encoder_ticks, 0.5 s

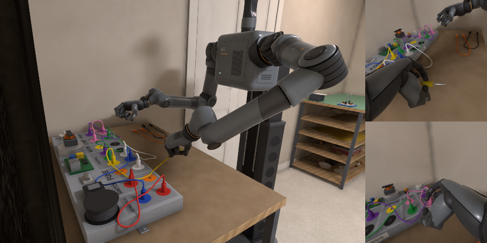R joints -7 15 -16 110 -3 -35 72, 593 -188 110, 51 56 -65, 82 -54 18, 9, tips 17 29 108, 26 64 109, 6 44 75, -13 40 67. L joints 40 77 -79 102 -59 20 154, 446 148 48, -25 -34 -91, -84 54 3, 0, tips 15 -34 107, 25 -56 109, 6 -45 63, -14 -43 56. Torso joints 752. Base. Camera 762 864 408, -40 -87 -28, -91 41 4
1971,2222,1868,3301,2012,1650,2864,9,17,29,108,26,64,109,6,44,75,-13,40,67,2502,2919,1155,3213,1376,2275,3800,0,15,-34,107,25,-56,109,6,-45,63,-14,-43,56,752,0,0,2048

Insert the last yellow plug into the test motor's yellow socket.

1971,2222,1868,3301,2011,1650,2864,9,17,29,108,25,64,109,6,44,75,-13,40,67,2343,2921,1394,3228,1558,2359,3423,0,19,-48,101,24,-43,101,6,-44,63,-13,-42,56,752,0,0,2048
